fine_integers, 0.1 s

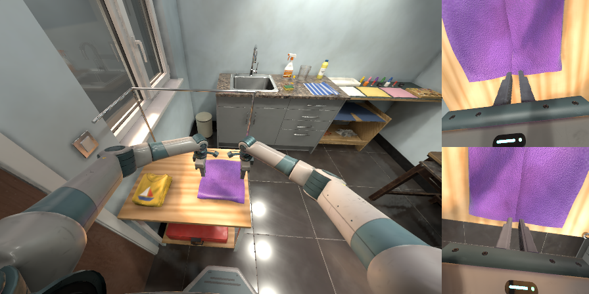R 654 -87 870, -1 0 -100, 100 0 -1, 17. L 655 151 868, -1 0 -100, -100 0 1, 17. Base. Head 4 45. Camera 139 6 1627, 70 5 -71, 7 -100 0
65447,-8707,86995,-22151,-22142,136,1661,65523,15082,86803,22173,-22204,-151,1665,0,0,0,710,7853

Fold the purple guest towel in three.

64155,-8718,87674,-22319,-22292,-250,1511,64223,15030,87494,22312,-22340,314,1515,-9,-8,-3,710,7866
